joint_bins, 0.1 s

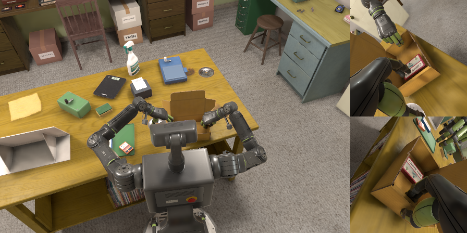R joints 31 44 -17 103 82 -87 -65, 468 -237 812, 27 1 -96, 0 100 1, 5, tips 15 36 124, 23 56 125, 7 56 125, -10 43 56, -22 41 51. L joints 70 33 -61 100 90 -75 -31, 459 39 885, 8 0 -100, 1 100 0, 84, tips 15 3 124, 24 -96 126, 6 -96 125, -10 -40 66, -22 -39 60. Torso joints 313. Base. Camera -540 41 2125, 65 -5 -76, -12 -99 -3

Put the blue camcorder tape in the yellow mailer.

128 128 128 128 128 128 128 0 128 128 128 128 128 128 128 128 128 128 128 128 128 128 128 124 140 133 131 135 126 120 223 128 128 128 128 128 128 128 128 128 128 128 128 128 128 128 128 128 128 128
